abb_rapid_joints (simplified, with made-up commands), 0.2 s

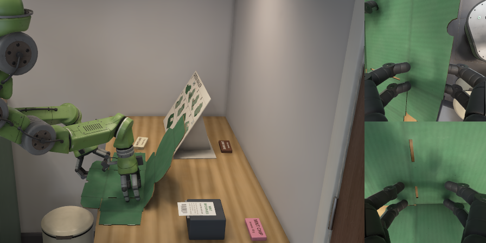R joints -15 -31 69 48 22 -95 -20, 457 -127 17, 15 -7 -99, 44 90 0, 68, tips 18 -43 143, 18 41 143, -18 42 144, -18 -42 144. L joints -7 -39 44 83 42 -79 1, 399 80 1, 31 -36 -88, -84 32 -43, 47, tips 18 32 131, 18 -31 131, -18 -32 131, -18 31 131. Torso joints 783. Base. Camera -105 -1445 861, 46 81 -37, 88 -48 4
T_ROB_R: MoveAbsJ [-14.5,-30.5,69.4,48.1,22.4,-95.3,-19.8], v10, fine, tool0;
T_ROB_R: g_MoveTo 68.3;
T_ROB_R: Set_thumb [18.4,-43.0,143.2];
T_ROB_R: Set_index [18.4,41.3,142.7];
T_ROB_R: Set_middle [-18.4,41.8,144.0];
T_ROB_R: Set_ring [-18.4,-41.6,144.2];
T_ROB_L: MoveAbsJ [-6.9,-39.2,43.6,82.6,42.4,-78.9,0.8], v10, fine, tool0;
T_ROB_L: g_MoveTo 46.9;
T_ROB_L: Set_thumb [18.5,31.8,131.0];
T_ROB_L: Set_index [18.4,-31.2,130.8];
T_ROB_L: Set_middle [-18.4,-31.7,130.6];
T_ROB_L: Set_ring [-18.4,30.8,130.8];
Set_torso [783.2];
Set_base [0.0,0.0,0.0];

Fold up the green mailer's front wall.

T_ROB_R: MoveAbsJ [-14.5,-30.4,68.1,47.9,21.4,-93.5,-20.3], v40, fine, tool0;
T_ROB_R: g_MoveTo 69.0;
T_ROB_R: Set_thumb [18.3,-41.9,143.7];
T_ROB_R: Set_index [18.4,42.5,144.1];
T_ROB_R: Set_middle [-18.4,41.6,144.1];
T_ROB_R: Set_ring [-18.4,-41.9,144.2];
T_ROB_L: MoveAbsJ [-10.3,-37.0,49.5,80.3,42.0,-91.1,11.5], v150, fine, tool0;
T_ROB_L: g_MoveTo 46.0;
T_ROB_L: Set_thumb [18.5,30.8,130.7];
T_ROB_L: Set_index [18.4,-31.1,131.0];
T_ROB_L: Set_middle [-18.4,-31.2,130.6];
T_ROB_L: Set_ring [-18.4,31.0,130.4];
Set_torso [782.2];
Set_base [0.2,0.0,0.0];
